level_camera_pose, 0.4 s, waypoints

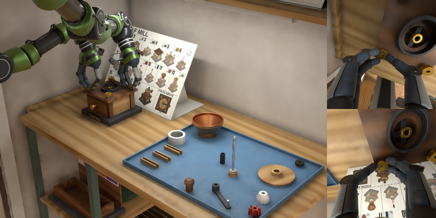R -146 760 1783, -2 100 3, -64 -3 77, 20, tips 0 -18 143, 12 18 145, -12 20 146. L -304 754 1778, -13 99 8, 83 16 -53, 12, tips 0 17 144, 12 -14 145, -12 -9 144. Base. Camera 880, -1 44 90, 100 3 0
R464690696498600503436497577020t500500500i500500500m500500500 L424689695487599508583516447012t500500500i500500500m500500500 B500500500

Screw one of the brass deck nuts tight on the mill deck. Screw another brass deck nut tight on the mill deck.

R464690696498600502436497577019i500497499 L425689695487599506588514456018t500504499i500500499m500493501
